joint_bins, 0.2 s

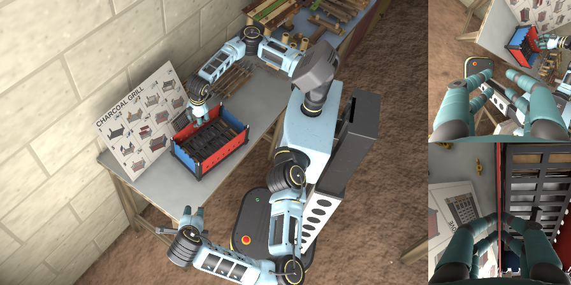R joints 92 25 -94 97 -90 86 101, 462 -50 917, 2 0 -100, -87 49 -2, 0, tips 18 -6 129, 19 6 130, -19 6 130, -19 -6 130. L joints 123 109 -92 102 -51 112 -67, 302 433 1100, 12 -63 -77, 14 -75 64, 20, tips 19 18 131, 19 -18 131, -19 -18 131, -19 18 131. Torso joints 661. Base. Camera 141 840 2157, 15 -54 -83, -95 -31 3

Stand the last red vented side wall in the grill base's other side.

126 127 127 127 126 126 128 0 128 128 128 128 128 127 128 127 127 128 128 128 128 128 128 128 128 128 128 46 128 128 128 128 128 128 128 128 128 128 128 128 128 128 128 128
